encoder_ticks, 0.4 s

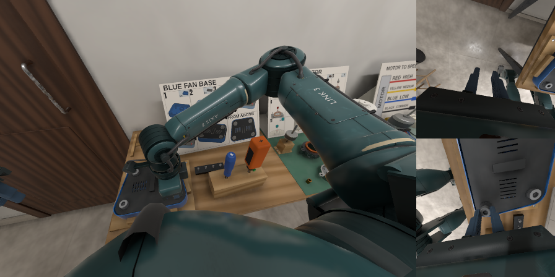R joints 98 13 -106 117 -90 73 16, 309 6 90, 0 1 -100, 100 -5 0, 20. L joints 117 78 -119 108 94 -86 -158, 399 402 145, 0 1 -100, -12 -99 -1, 27. Torso joints 351. Base. Head -19 46. Camera 105 -27 501, 66 -23 -72, -33 -94 0
3159,2196,839,3379,1028,2882,2228,20,3378,2934,690,3282,3117,1071,248,27,351,0,0,2048,1828,2569

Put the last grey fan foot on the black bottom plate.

3143,2194,823,3373,1005,2871,2230,12,3378,2934,690,3282,3117,1071,248,27,351,0,0,2048,1829,2568
